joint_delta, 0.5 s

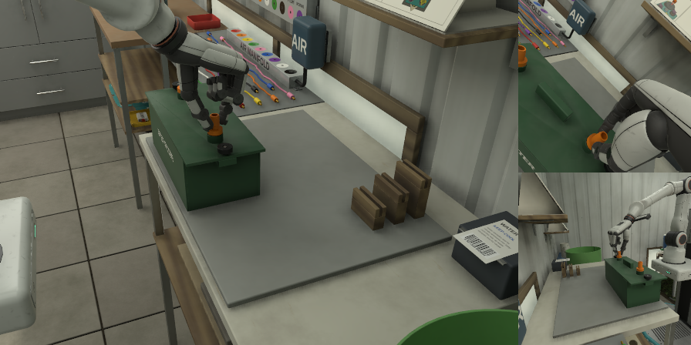R joints -7 -11 127 7 28 -29, 552 104 187, 7 0 -100, 95 30 7, 3, tips 22 49 176, 22 83 178, 9 64 89, -14 61 80, -31 59 72. Torso joints 458. Base. Camera 321 -763 612, 30 80 -52, 94 -35 0

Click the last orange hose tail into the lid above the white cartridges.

R500511516522472491497t503526491i505475490m500499500r500500500l501500500 B500500500
